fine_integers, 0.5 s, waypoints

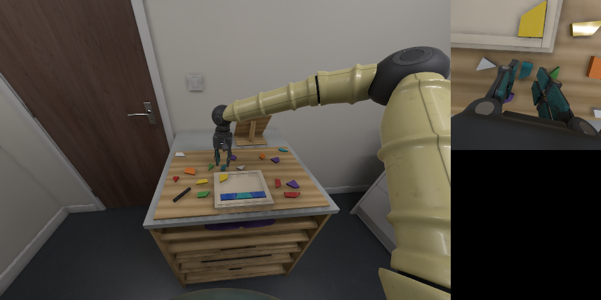R 707 17 65, 0 0 -100, 14 99 0, 37. Base. Camera 138 0 531, 82 1 -58, 1 -100 0
70713,1737,6475,2238,31312,-42,3741,0,0,0

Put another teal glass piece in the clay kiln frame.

70681,1728,3141,2190,31308,-29,3741,3,1,-1
